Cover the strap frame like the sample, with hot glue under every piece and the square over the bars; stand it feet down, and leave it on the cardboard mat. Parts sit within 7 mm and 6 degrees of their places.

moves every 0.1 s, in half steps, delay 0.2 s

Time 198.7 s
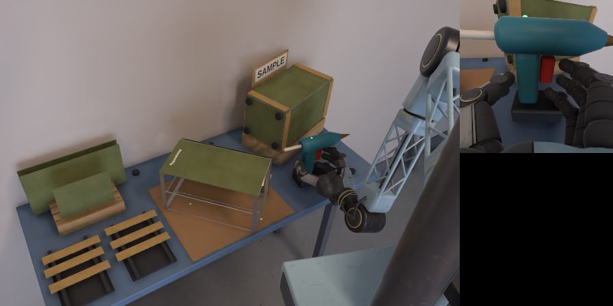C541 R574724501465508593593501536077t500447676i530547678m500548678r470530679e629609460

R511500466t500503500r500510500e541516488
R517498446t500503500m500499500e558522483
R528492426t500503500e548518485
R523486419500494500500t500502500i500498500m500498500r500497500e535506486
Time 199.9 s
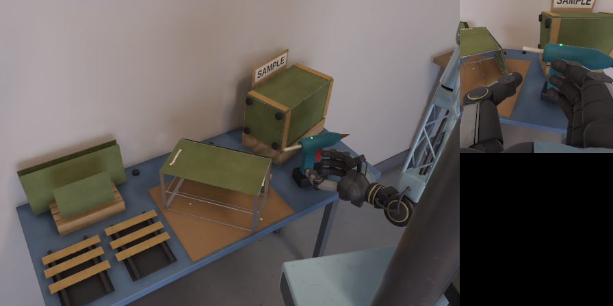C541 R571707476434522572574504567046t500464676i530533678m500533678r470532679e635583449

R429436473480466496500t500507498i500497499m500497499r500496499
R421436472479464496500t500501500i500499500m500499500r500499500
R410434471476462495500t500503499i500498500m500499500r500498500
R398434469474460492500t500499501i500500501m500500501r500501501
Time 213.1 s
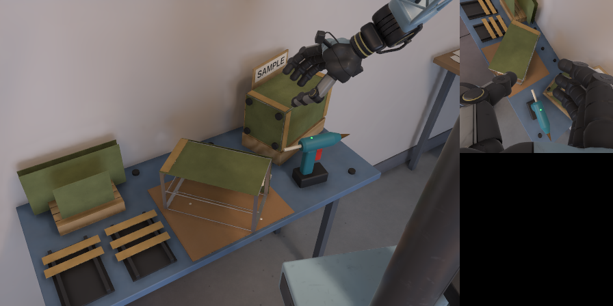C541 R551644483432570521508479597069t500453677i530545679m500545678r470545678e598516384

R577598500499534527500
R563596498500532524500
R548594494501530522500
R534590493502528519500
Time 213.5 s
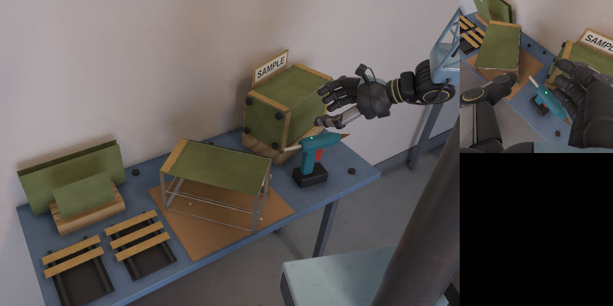C541 R572664485425554539538487592069t500453677i530545679m500545678r470545678e614526401

R527588492501526517500
R520584491502526514500
R515580489504526514500
R508574488504524514500
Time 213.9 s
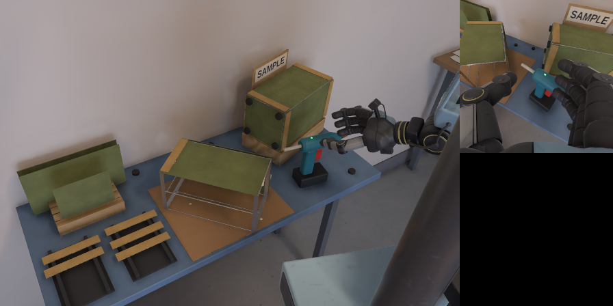C541 R581686484428541556560494580069t500453677i530545679m500545678r470545678e633546422

R506572489504524514500
R502568490508524512500
R498562490509524509500
R494560492509524509500
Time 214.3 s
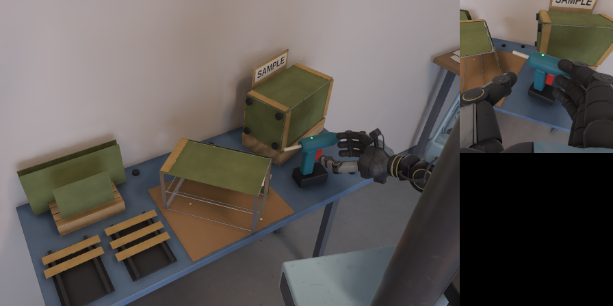C541 R583700482435533568572498569069t500453677i530545679m500545678r470545678e642562432

R494558492509524509500
R491550495511524510500
R488538499515526509500
R486532502519530507500
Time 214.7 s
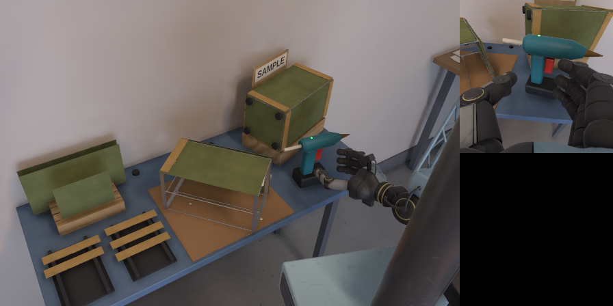C541 R583713480446524581583500555069t500453677i530545679m500545678r470545678e650586443

R486530504517528508500
R492520501511518506500
hold
hold
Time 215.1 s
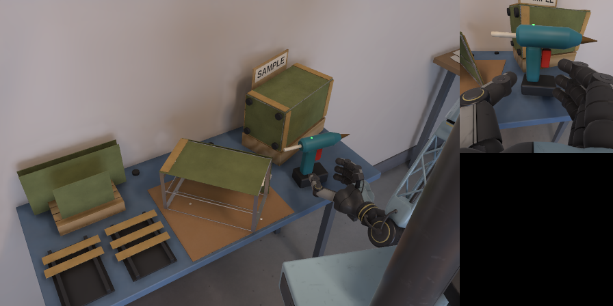C541 R580721481464510593593500536069t500453677i530545679m500545678r470545678e654615450

hold
R491502528
R479504556500502500500
R472506570
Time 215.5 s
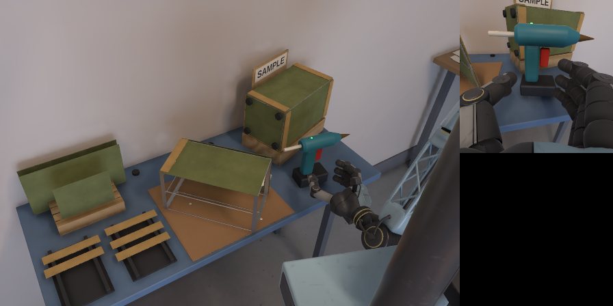C541 R580721481465509593594500535069t500453677i530545679m500545678r470545678e654616450

R474506564
R480504553
R486502542
R490500526
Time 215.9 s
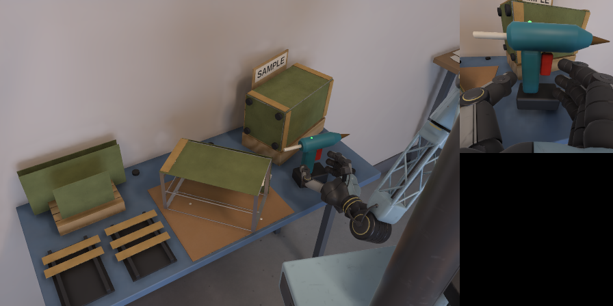C541 R575722496466508594594500534069t500453677i530545679m500545678r470545678e648614454

R493500514
hold
hold
Rt500502500i500498500m500498500r500498500
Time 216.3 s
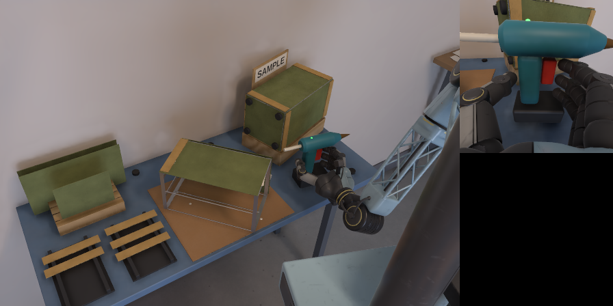C541 R573723501466509594594500534069t500453677i530545679m500545678r470545678e646614454

Rt500505500i500495500m500495500r500495500
hold
Rt500506500i500494500m500495500r500495500
R500500500t500506499i500494499m500494499r500495499
Rt500506499i500499499m500500499r500494499
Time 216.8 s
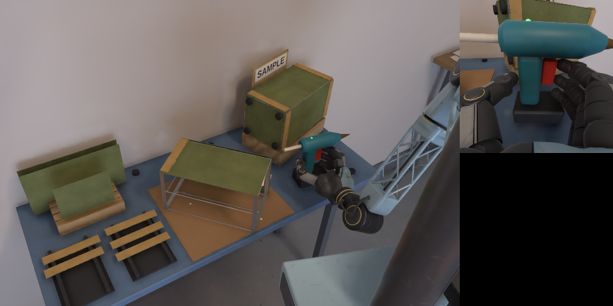C541 R573723501466509594594500534062t500456677i530541679m500541679r470541678e646614454

Rt500501500r500495500
Rr500496501
Rr500496500
Rt500501499i500499500r500495500
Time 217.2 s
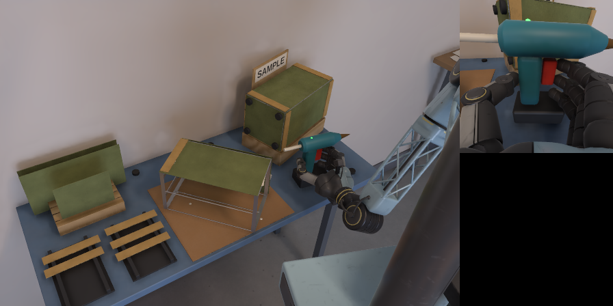C541 R573723501466509594594500534060t500458676i530541678m500541678r470535678e646614454

Rr500494500
hold
Rr500495500
Rr500495500
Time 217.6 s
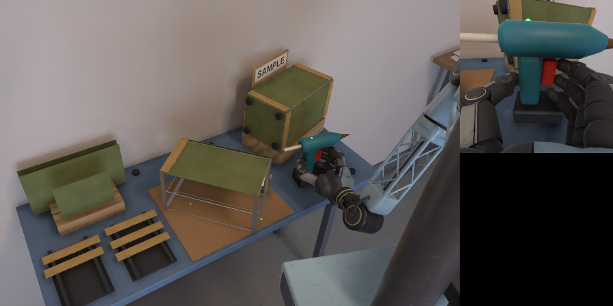C541 R573723501466509594594500534060t500458676i530541678m500541678r470529678e646614454

Rt500501500r500495500
Rr500495500
Rr500495500
Rr500495500
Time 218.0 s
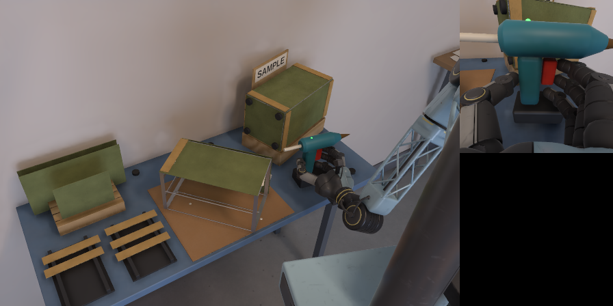C541 R573723501466509594594500534060t500458676i530541678m500541678r470524678e646614454

Rr500495500
Rr500495500
Rr500495500
Rr500498500
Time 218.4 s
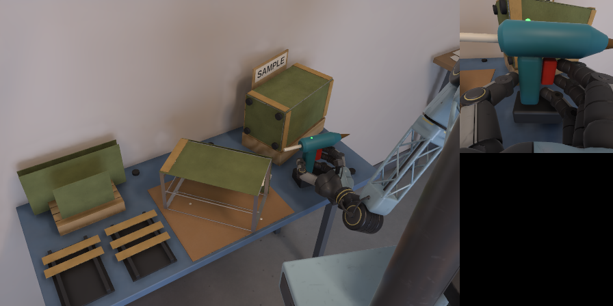C541 R573723501466509594594500534061t500458676i530541678m500541678r470518678e646614454

Rt500504499i500498500m500499500r500498499
Rt500508499i500496500m500497500r500497498
Rt500511498i500495499m500495500r500495498
hold
Rt500510498i500494499m500495499r500494498
Rt500510498
hold
Rm500496500
R500498500
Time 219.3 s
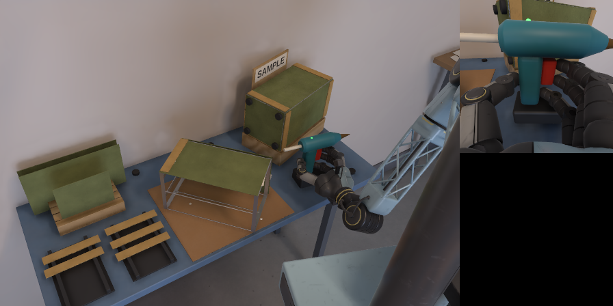C541 R573723501466509594594500534056t500460676i530539678m500539678r470516678e646614454

R500484500
R502470499501496502500
R506464495504480509500e500456489
R515466489507462516500
R523476479500450520500
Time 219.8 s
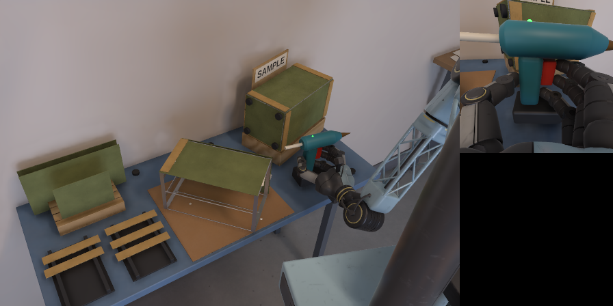C541 R573720501465509593594500535056t500460676i530539678m500539678r470516678e647610453

R532488464487446519500
R534490449474446516500
R531486442466448513500
R526476436461452511500e486424478
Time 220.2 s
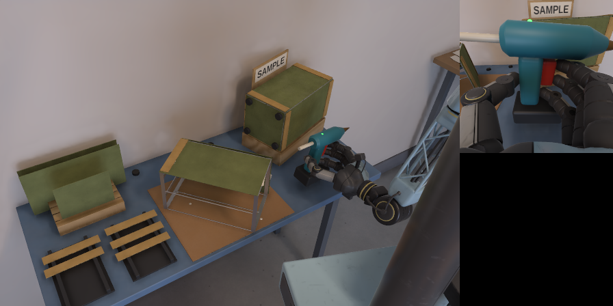C541 R578715494433505574573516566056t500460675i530539678m500539678r470516678e652598446

R518464433456456509500e469418481
R504452432453458508500e459420483
R493442431451460509500e451422485
R478432431449462510500e441422485
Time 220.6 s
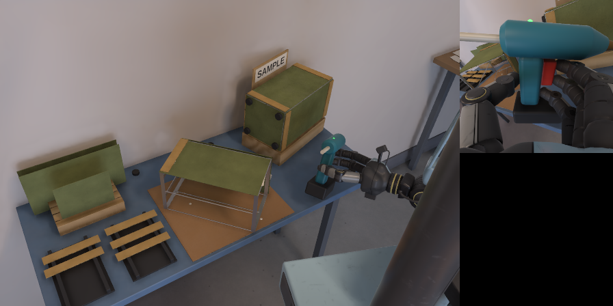C541 R582711482413515548549539578055t500460675i530539678m500539678r470517678e650585443

R465424432449462508500e432428487
R448418434449464508500m500496499r500492497e426432487
R434414437447468509500e424438488
R419416442447472509500e423446489
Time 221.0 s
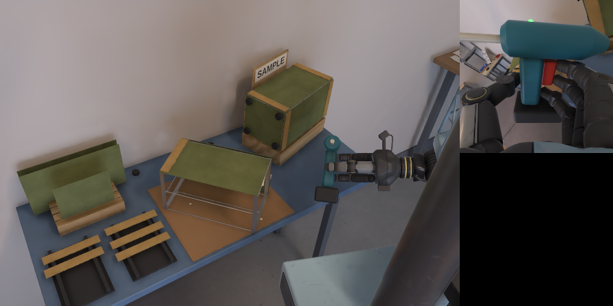C541 R578698466403521516526569568055t500461675i530539678m500539678r470518679e638569439

R410418446449474508500
R400424453451476509500
R394430460453480508500
R393444467457484506500
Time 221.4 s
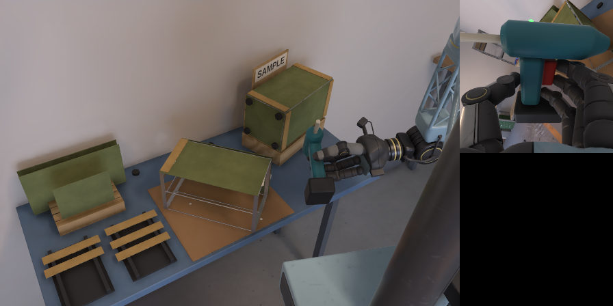C541 R562680453402517488511591540055t500462675i530539678m500539678r470518679e622556436

R401456475460488505500
R417474481462492504500
R435492488466498502500e461518520
R462502493477500502500
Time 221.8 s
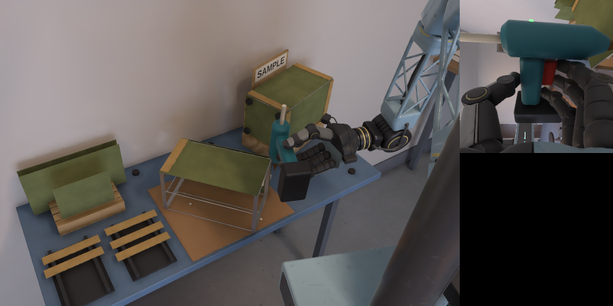C541 R537667445404505471504600506054t500462675i530539678m500539678r470518679e606552437

R486500498
Rt500507499m500495499r500490497
R503498501500502500500
hold
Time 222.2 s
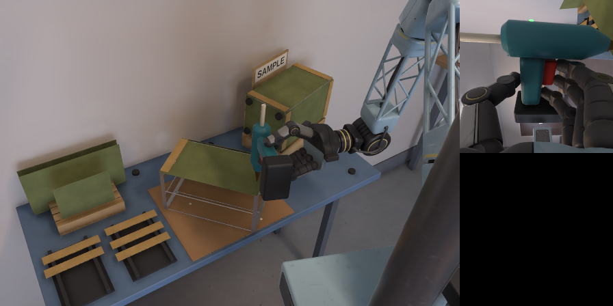C541 R530667443405500470503600492054t500462675i530539678m500539678r470518679e602554439

Ri500494499
R503504501t500515496i500490498m500491498r500485494
R506512504t500524493i500485497m500486497r500481492
R510510517t500524493
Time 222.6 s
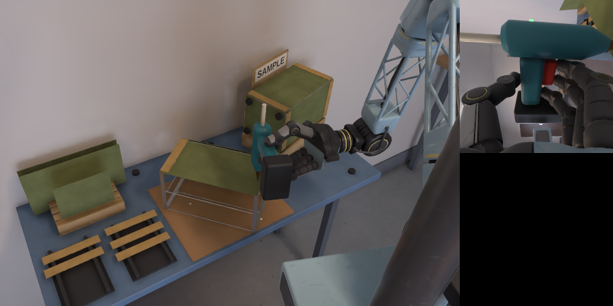C541 R530667443404501471503600492054t500462675i530539678m500539678r470518679e603554439

R514504535t500524493i500486498m500487498r500478492
R517500547r500476491
R517498552
R517496552i500489498r500475490
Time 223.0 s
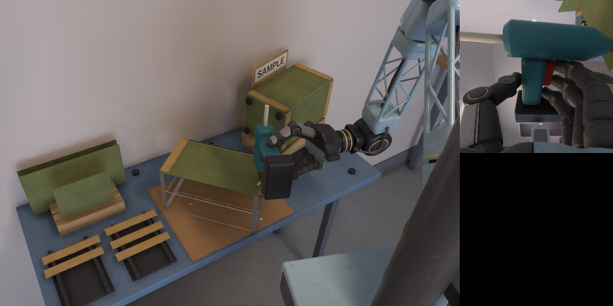C541 R532669449404501471503600492046t500465675i530535677m500534677r470519679e604557441

R516498550
R511498534
R504498514
hold
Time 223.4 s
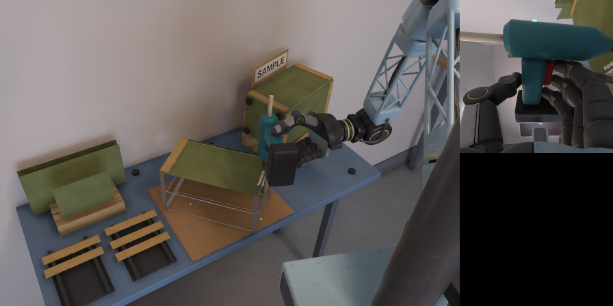C541 R536670460404501471503600492046t500465675i530535677m500534678r470519679e606559443

hold
R500496500
R500492500t500518495i500492498m500493498r500482493
R500478500t500514497i500494499m500495498r500483494
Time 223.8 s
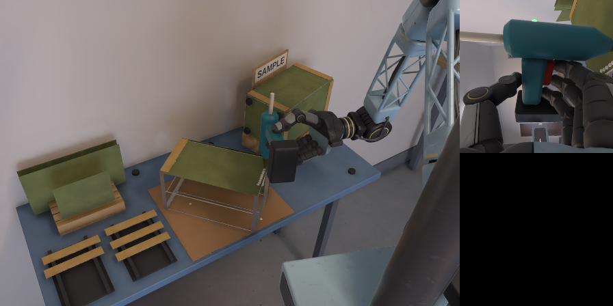C541 R536669460404501471503600492046t500465675i530535677m500534678r470519679e606559443

R506470499502502499500t500511498i500495500m500496499r500485495
R532484499523512492500t500510498i500495499m500496499
R560510501544522487500t500509498r500486495
R582538516555526486500t500509498i500494499m500495499r500486495e535476471
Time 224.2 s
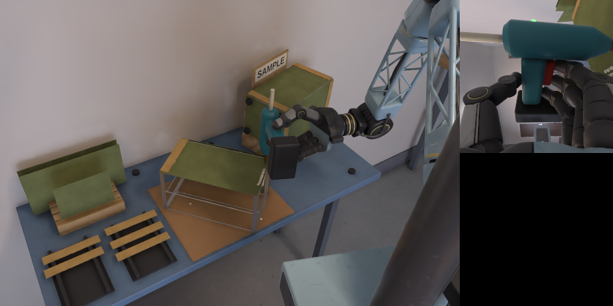C541 R536666461404501471503600493049t500464675i530537678m500536678r470519679e606556441

R588564535557526485500t500508498i500494499
R586588555557526485500m500495499r500485495
R583602568557528485500t500508499i500494499
R570604576555530486500
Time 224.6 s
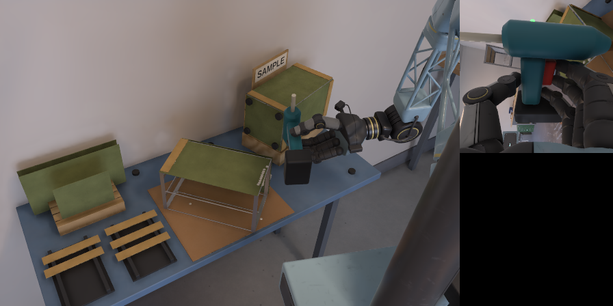C541 R554677466402519496517593533052t500463676i530538678m500538678r470518679e617554436

R553600579553534485500i500495499m500495499r500487495e552576538
R537590578550538484500t500509498e542572536
R528578573549540482500m500496499r500488496e536568530
R520562563547544479500e527562525
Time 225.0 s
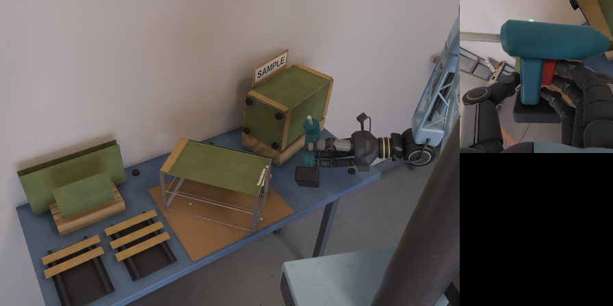C541 R568699484407524528536570561053t500461676i530538678m500538678r470517679e629570445

R511548554545546478500r500489496e513558525
R503532540542548477500
R499518527539548474500
R496508515538548472500
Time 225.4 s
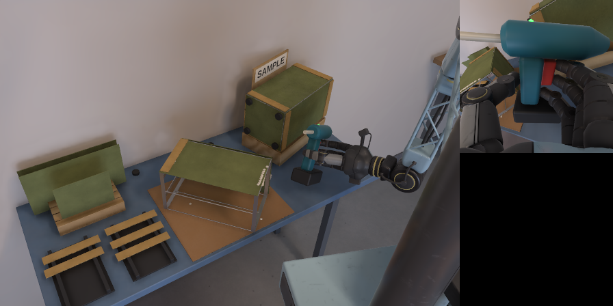C541 R572711496422521558561544566054t500461676i530538678m500538678r470517679e633581449

R494506505537550470500
R495512498533548472500
R495522494520532482500
R497532497
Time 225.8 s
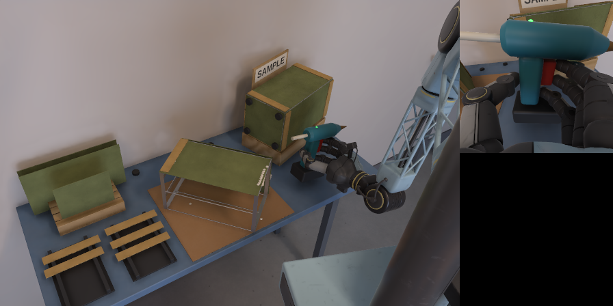C541 R573715501456513589590508544054t500460676i530538678m500538678r470516678e627596457

R497530499
R500526500502500499500t500508499i500496500m500497500r500493498
R499516498t500503500i500499500m500499500r500498499
R500506500t500499500i500501500m500501500r500501500
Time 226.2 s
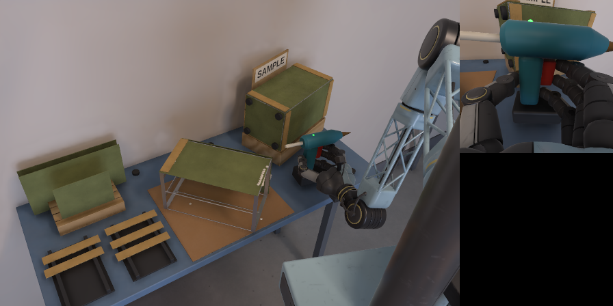C541 R573721501465509593594500535055t500460676i530538678m500538678r470516678e626605460

hold
Rr500501500
Rt500500499i500501500m500500499r500501500
Rt500498500i500503500m500502500r500503500
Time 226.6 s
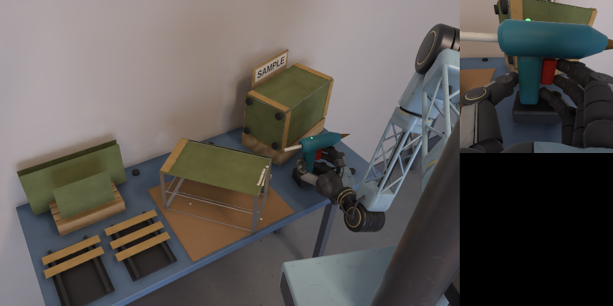C541 R573723501465509593594499535060t500457676i530541678m500540678r470517679e626607461

Rt500494500i500507500m500507500r500508500
Rt500490500i500509500m500511501r500515500
R502502499t500492500m500508500r500517500
R504506498t500496500i500503500m500504500r500516500
R505506496t500500499m500499500r500514500e513508499
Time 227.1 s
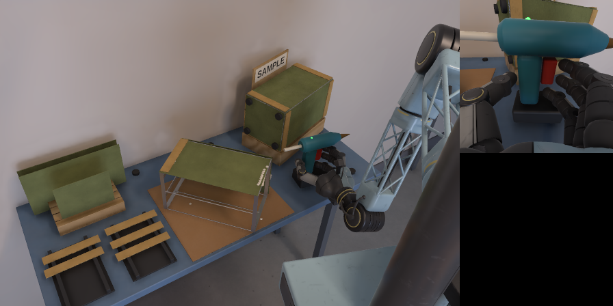C541 R573723501465509593594500535074t500451676i530547678m500548678r470527679e626607461

R505502487t500502500i500498500m500498500r500512500e530512493
R511500466t500502500i500497500m500497500e549516487
R518498448e569526478
R523494430t500501500m500498500e576526474
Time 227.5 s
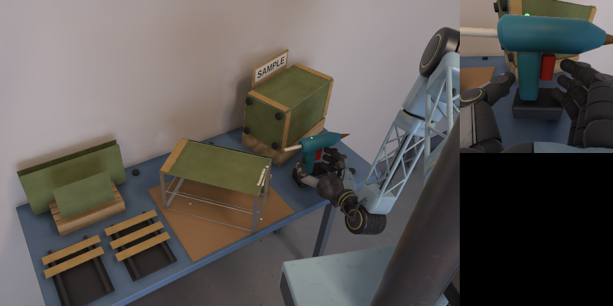C541 R574724499465509593594500535076t500450676i530549678m500549678r470544679e629609461

R526488422t500501500r500498500e561514479
R518480443490490502500t500505500i500496500m500496500r500494500e544472471
R506470473479482503500t500508500i500492500m500492500r500491500e525410467
R502464490474478501500t500511500i500489500m500490500r500489500
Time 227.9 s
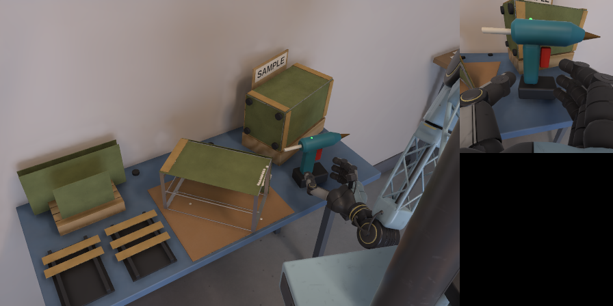C541 R579723484465511593593500535073t500451676i530547678m500547678r470545679e643613456

R501464493472476502500t500512500i500488500m500488500r500488500
R499464494474476501500t500511500i500494500m500489500r500494500
R494456492475476498500t500505500i500495500m500495500r500495500
R490450492478476495500i500499500m500499500
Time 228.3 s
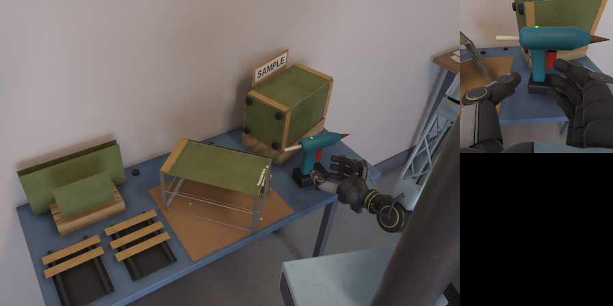C541 R579715481450526583587510549050t500462676i530535678m500535678r470533679e645592449

R487448491480476494500t500504499i500496499m500498499r500496499
R485450491480476494500t500503500i500497500m500498500r500499500
R481446491480474494500t500503499i500498499r500499499
R468440488482472490500t500506498i500497499m500497499r500497499
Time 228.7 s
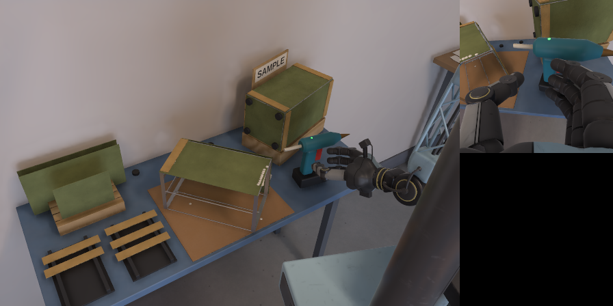C541 R577705479438540568578516561041t500467676i530532678m500531678r470529678e638566438

R459434488484470490500t500501500i500499500m500499500r500501500
R455434487484468490500t500499500
R446432487484466485500t500498501
R428430482487462482500r500501500
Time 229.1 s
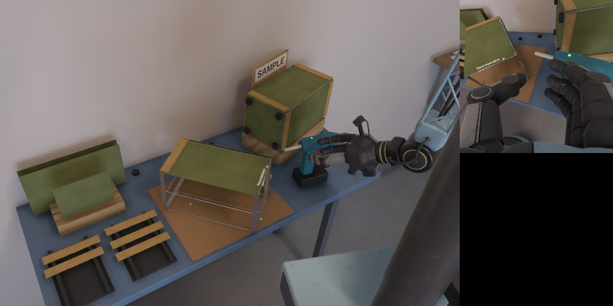C541 R568691475428553545563520575036t500470675i530529678m500529678r470529678e624541421

R409426478488460479500
R400436477489460476500
R395448477494462476500
R393456476496464476500
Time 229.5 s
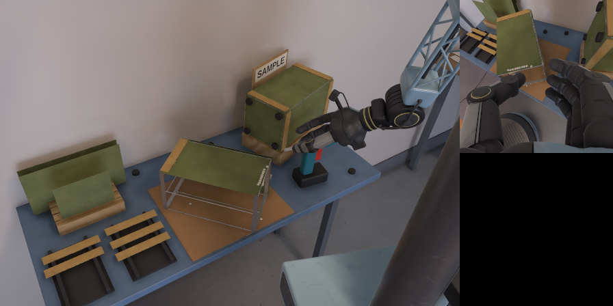C541 R550677470429567520543519588038t500468676i530529678m500529678r470530678e606526405

R389468473497466475500e448482468
R386480470500468476500e469492485
R387488472500470476500e472500502
R387498472500470476500e466508517
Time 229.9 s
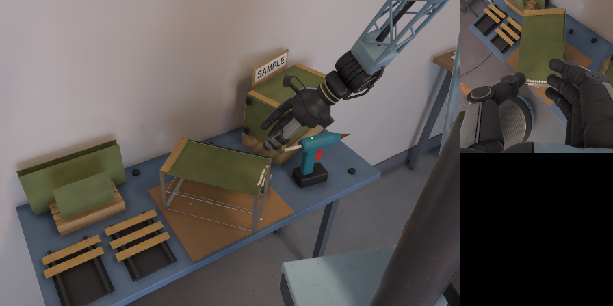C541 R530670464438579504525515596038t500468676i530529678m500529678r470530678e596522399

R386508470502470475500e456516529
R389518467502472475500e446522535
R390526464502474475500e436528542
R388534465504474474500e425534547
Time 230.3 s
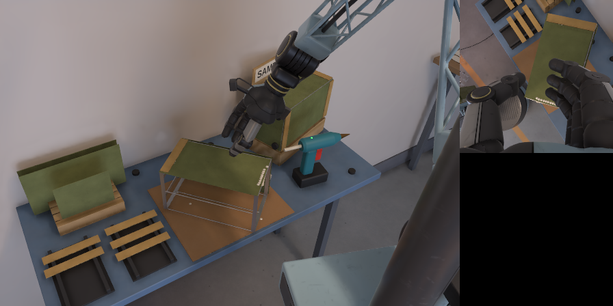C541 R503672457457590491503511599038t500468676i530529678m500529678r470530678e585525404

R390544464506474473500e416544553
R392556459506474473500e412556557
R396562459506476475500e407566557
R408564462506478480500e411566551
